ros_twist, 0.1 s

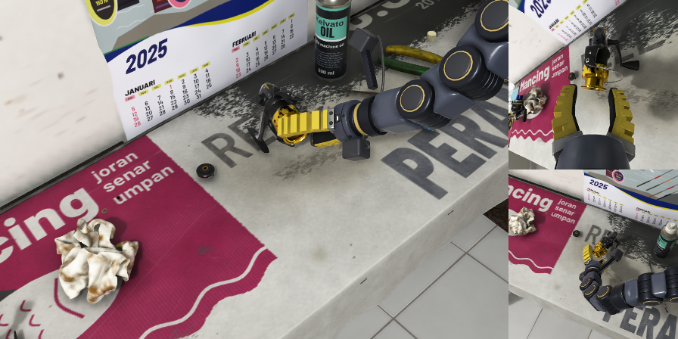R 540 138 71, 48 -66 -57, -79 -4 -62, 46. Camera 785 619 564, -23 -66 -72, -92 39 -6

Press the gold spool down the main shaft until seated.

twist: {linear: {x: -0.037, y: 0.067, z: 0.037}, angular: {x: 0.00, y: 0.00, z: 0.00}}
gripper: {position: 0.044}
